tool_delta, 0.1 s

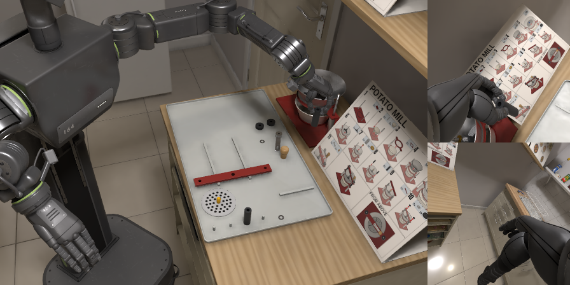R -254 694 429, 0 100 0, 84 0 -54, 81, tips 13 -10 103, 18 89 104, 3 90 105, -11 90 102, -24 88 86. L 293 776 915, 2 100 -1, -100 2 4, 12, tips 13 -28 104, 20 -52 105, 5 -53 105, -8 -36 47, -18 -35 42. Base. Camera 1012, 0 70 71, 100 0 0

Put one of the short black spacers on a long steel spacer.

R500500500500500500500 L450466483501500490488t501486495i499507498m500507497r500500500l500500500 B500500500
